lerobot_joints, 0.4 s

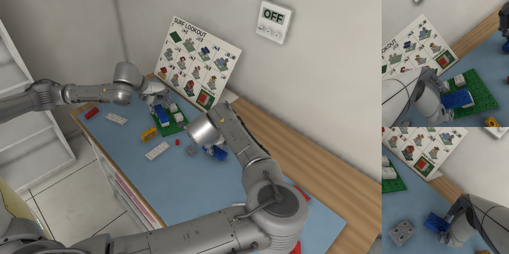R joints 77 50 -78 94 -127 62 -111, 682 -129 844, 0 1 -100, 100 2 0, 13, tips 15 30 134, 16 71 135, 7 47 74, -11 44 65. L joints 47 42 -47 111 36 -83 53, 680 157 869, 0 1 -100, -99 17 1, 28, tips 14 -20 134, 17 -81 136, 7 -47 80, -11 -44 71. Torso joints 655. Base. Camera 181 -453 1585, 51 46 -73, 66 -75 0
{"right_j1.pos": 76.7, "right_j2.pos": 50.4, "right_j3.pos": -78.5, "right_j4.pos": 93.6, "right_j5.pos": -126.6, "right_j6.pos": 62.2, "right_j7.pos": -111.1, "right_grip.pos": 13, "right_thumb_x.pos": 15.2, "right_thumb_y.pos": 29.8, "right_thumb_z.pos": 133.7, "right_index_x.pos": 16.0, "right_index_y.pos": 71.2, "right_index_z.pos": 135.1, "right_middle_x.pos": 7.0, "right_middle_y.pos": 46.9, "right_middle_z.pos": 73.7, "right_ring_x.pos": -11.0, "right_ring_y.pos": 43.8, "right_ring_z.pos": 65.3, "left_j1.pos": 47.3, "left_j2.pos": 42.4, "left_j3.pos": -46.6, "left_j4.pos": 111.1, "left_j5.pos": 35.7, "left_j6.pos": -82.6, "left_j7.pos": 53.3, "left_grip.pos": 27, "left_thumb_x.pos": 13.6, "left_thumb_y.pos": -20.1, "left_thumb_z.pos": 133.6, "left_index_x.pos": 16.9, "left_index_y.pos": -81.2, "left_index_z.pos": 135.5, "left_middle_x.pos": 6.6, "left_middle_y.pos": -46.9, "left_middle_z.pos": 79.8, "left_ring_x.pos": -10.6, "left_ring_y.pos": -43.6, "left_ring_z.pos": 71.0, "t1.pos": 654.6, "forward.pos": 0.0, "left.pos": 0.0, "turn_left.pos": 0.0}

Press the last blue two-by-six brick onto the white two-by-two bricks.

{"right_j1.pos": 82.1, "right_j2.pos": 38.2, "right_j3.pos": -77.4, "right_j4.pos": 85.2, "right_j5.pos": -126.4, "right_j6.pos": 71.9, "right_j7.pos": -104.1, "right_grip.pos": 0, "right_thumb_x.pos": 17.3, "right_thumb_y.pos": 59.1, "right_thumb_z.pos": 123.5, "right_index_x.pos": 21.1, "right_index_y.pos": 42.6, "right_index_z.pos": 124.6, "right_middle_x.pos": 7.1, "right_middle_y.pos": 46.9, "right_middle_z.pos": 68.8, "right_ring_x.pos": -11.0, "right_ring_y.pos": 45.7, "right_ring_z.pos": 60.4, "left_j1.pos": 47.5, "left_j2.pos": 50.6, "left_j3.pos": -41.2, "left_j4.pos": 107.2, "left_j5.pos": 50.1, "left_j6.pos": -73.0, "left_j7.pos": 34.6, "left_grip.pos": 27, "left_thumb_x.pos": 13.7, "left_thumb_y.pos": -20.7, "left_thumb_z.pos": 133.6, "left_index_x.pos": 16.0, "left_index_y.pos": -81.6, "left_index_z.pos": 135.6, "left_middle_x.pos": 7.0, "left_middle_y.pos": -47.0, "left_middle_z.pos": 80.2, "left_ring_x.pos": -10.6, "left_ring_y.pos": -43.6, "left_ring_z.pos": 71.2, "t1.pos": 654.5, "forward.pos": 0.0, "left.pos": -0.1, "turn_left.pos": 0.0}
